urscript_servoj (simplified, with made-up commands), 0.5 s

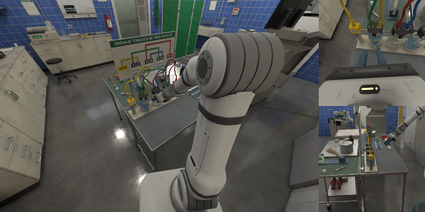R joints 3 10 127 82 31 -112, 573 88 232, 57 48 -67, 64 -77 -1, 28. Torso joints 505. Base. Camera 5 139 700, 72 -10 -69, -14 -99 0
servoj([0.0498, 0.1681, 2.2089, 1.4265, 0.5398, -1.9552])
rq_move(190)
set_torso([0.505])
set_base([0.000, 0.000, 0.0000])

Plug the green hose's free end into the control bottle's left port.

halt
